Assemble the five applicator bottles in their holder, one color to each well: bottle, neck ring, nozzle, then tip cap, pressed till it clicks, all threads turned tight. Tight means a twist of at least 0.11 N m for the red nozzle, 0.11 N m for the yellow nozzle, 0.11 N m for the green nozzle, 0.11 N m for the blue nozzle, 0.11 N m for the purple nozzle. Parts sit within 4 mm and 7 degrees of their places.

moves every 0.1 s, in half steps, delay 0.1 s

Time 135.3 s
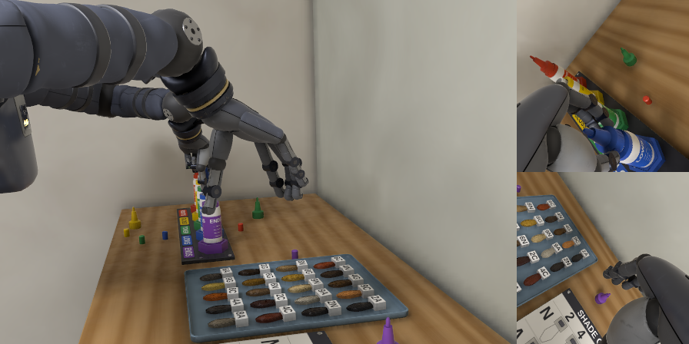C511 R491541423500600500581500558096t515488623i521606624m504606625r487607622l472604602e430496339 L464565567500600500480500402023t515472624i524434625m506435625r490458556l478458551e401513599

L499504502500508500500
L499504502500542500500
L500504500499580502500
L499504502499600502500t502481494i498510497m500508497e410470534
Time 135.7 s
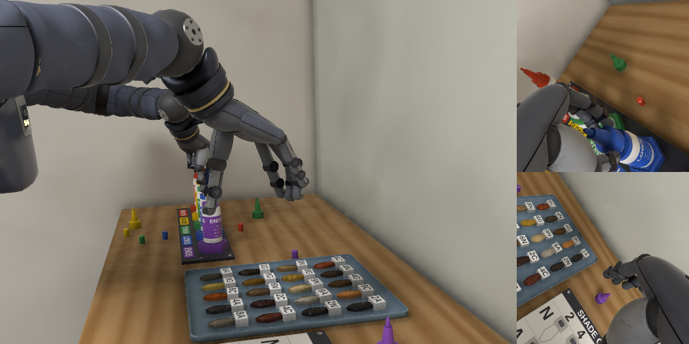C511 R491541423500600500581500558096t515488623i521606624m504606625r487607622l472604602e430496339 L464565567500600500452500412023t515472624i524434625m506436625r490458556l478458551e394511602

L499504502500604500500t502482494
L498504499500606500500i499510497
L498504499498604499500m499507497
L500504500498596499500t502482495e434472509
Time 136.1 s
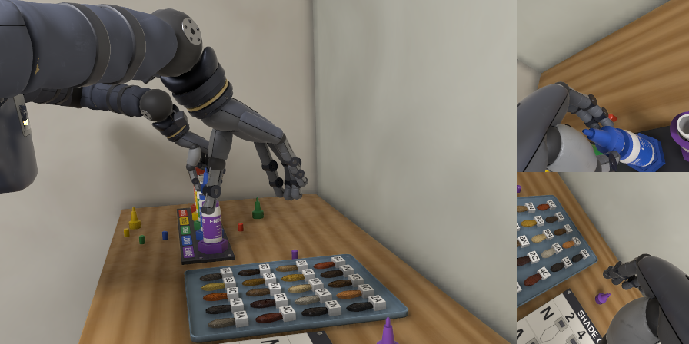C511 R491541423500600500581500558096t515488623i521606624m504606625r487607622l472604602e430496339 L464565567499600500405499470023t515472624i524434625m506436624r490458556l478458551e375505606

L498504499498586499500
L498504499498580499500
L499504502500576500500
L501504503500572500500
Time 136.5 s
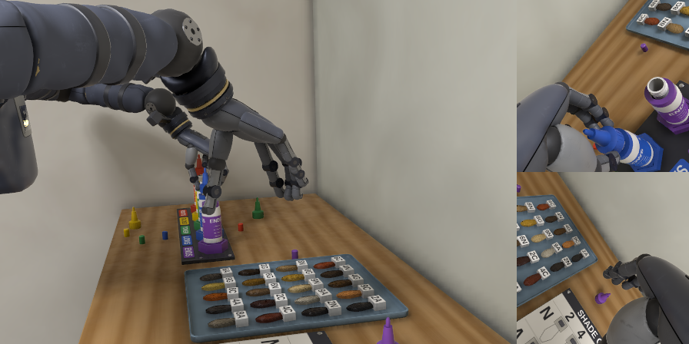C511 R491541423500600500581500558096t515488623i521606624m504606625r487607622l472604602e430496339 L464565567500600501404499529023t515472624i524434625m506436624r490458556l478458551e369502607

L500504500498572499500
L500504500498576499500e526500499
L500504500500578500500
L500504500499586502500e558504495
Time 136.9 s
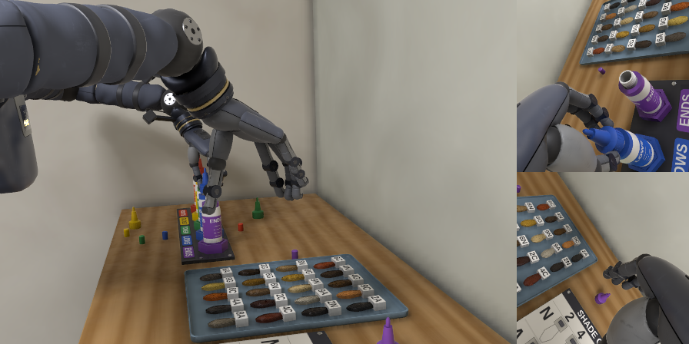C511 R491541423500600500581500558096t515488623i521606624m504606625r487607622l472604602e430496339 L464565567500600501433500575023t515473624i524434625m506436624r490458556l478458551e375502607

L500504500499598502500
L500504500500604500500
L500504500500606500500
L499504502499606502500e591506471
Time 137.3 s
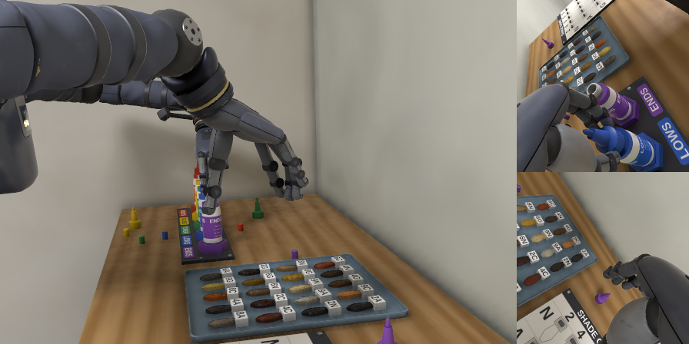C511 R491541423500600500581500558096t515488623i521606624m504606625r487607622l472604602e430496339 L464565567501600500501500600023t515472624i524434625m506436624r490458556l478458551e391505604

L499504502499604502500
L500504500502604501500
L500504500502604501500e575496462
L499504502501598503500
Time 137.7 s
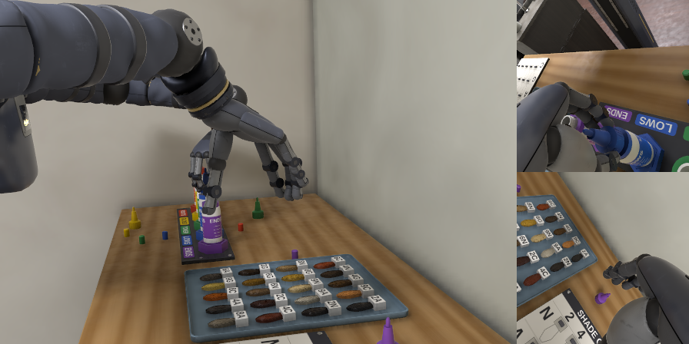C511 R491541423500600500581500558096t515488623i521606624m504606625r487607622l472604602e430496339 L464565567501600500570499572023t515473624i524434625m506436624r490458556l478458551e409505596

L499504502501588503500e553486469
L499504502502572501500e534476479
L499504502500554500500
L501502503500532500500
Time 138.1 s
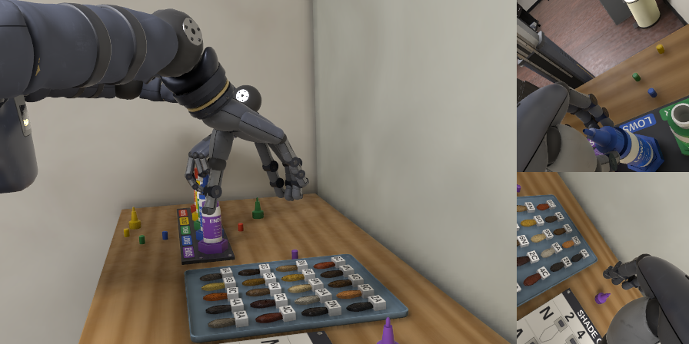C511 R491541423500600500581500558096t515488623i521606624m504606625r487607622l472604602e430496339 L464566567500600500596500526023t515473624i524434625m506436624r490458556l478458551e417502592

Lm500506498
hold
L499504502
Lt501485496i499508498m500505499
Lt501494498i499503499m500502499
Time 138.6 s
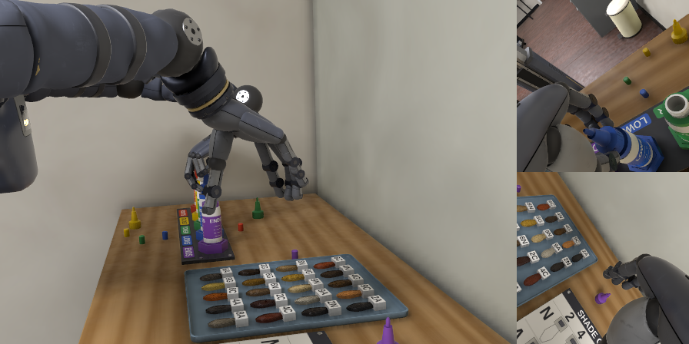C511 R491541423500600500581500558096t515488623i521606624m504606625r487607622l472604602e430496339 L464565567500600500598500521023t515473624i524434625m506435625r490458556l478458551e417502591

Lt500501500i500499500m500499500
L501506503t500502500i500498500m500498500
Lt500503500i500497500m500497500
L500502500500496500500t500504500i500496500m500496500
L500498500500486500500
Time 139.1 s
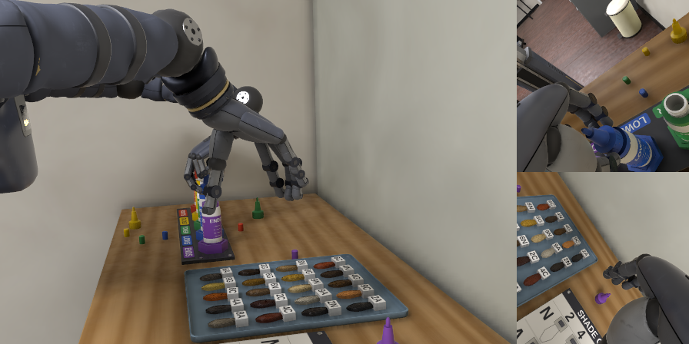C511 R491541423500600500581500558096t515488623i521606624m504606625r487607622l472604602e430496339 L464566567500600500598500521029t514476624i524431625m506433624r490458556l478458551e417502591

L500496500500454500500i500499500e485496511
L497498501500418500500m500498500r500502502l500501501
L499500502500398500500t501501500i500499500m500498500r500502506l500500503
L499500502498394499500l500501503e432508538
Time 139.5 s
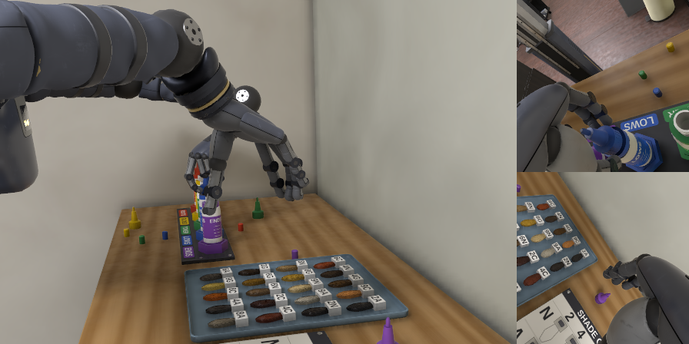C511 R491541423500600500581500558096t515488623i521606624m504606625r487607622l472604602e430496339 L464566567500600501580500560034t514478624i524429625m506429624r490459557l478459552e411503595

L498500499498394499500m500498501l501503504
L498498499500392500500r500500502l501502505e415498538
L498498499500392500500r500500502
L500500500499392497500r500500502e405488530
